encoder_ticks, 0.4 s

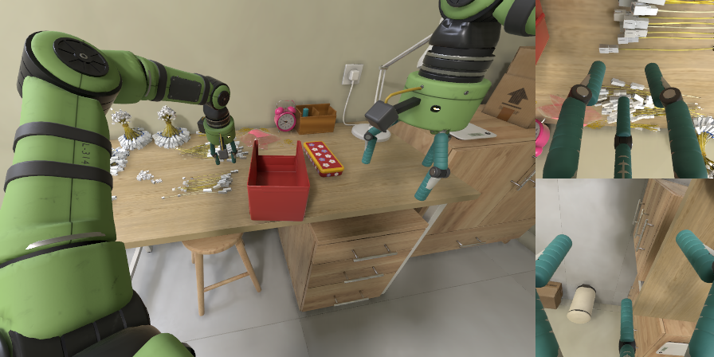R joints 132 -1 -110 58 -45 97 -125, 474 31 991, 0 0 -100, 0 100 0, 102. L joints -36 134 9 77 123 -56 77, 533 506 826, 21 19 -96, -95 27 -16, 46. Torso joints 512. Camera 120 49 1195, 65 45 -61, 57 -82 0
3549,2036,799,2713,1541,3154,623,102,1635,3577,2145,2923,3451,1407,2922,46,512

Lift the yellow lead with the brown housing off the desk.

3550,2037,799,2714,1541,3153,624,102,1501,3601,2197,2825,3479,1433,2919,39,512
